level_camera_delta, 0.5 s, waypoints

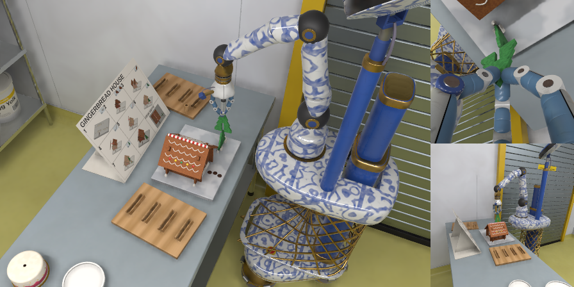R 54 1108 1156, 1 100 -6, -6 6 100, 3, tips 0 -11 147, 7 4 146, -8 5 147. Base. Camera 1313, 2 74 67, 100 -3 0

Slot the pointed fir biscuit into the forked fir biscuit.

R502510499508502506497t500506497i497499499m507493495 B500500500
